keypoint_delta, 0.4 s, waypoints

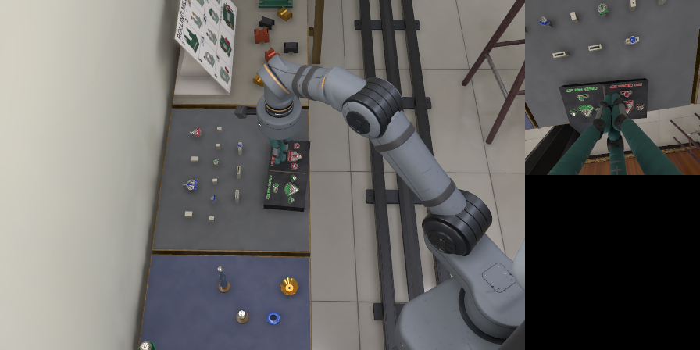R 3 1289 885, -1 100 1, -51 -1 86, 2. Base. Camera 1345, -2 84 54, 100 3 0

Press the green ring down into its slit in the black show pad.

R492507436501499507498499493 B500500500
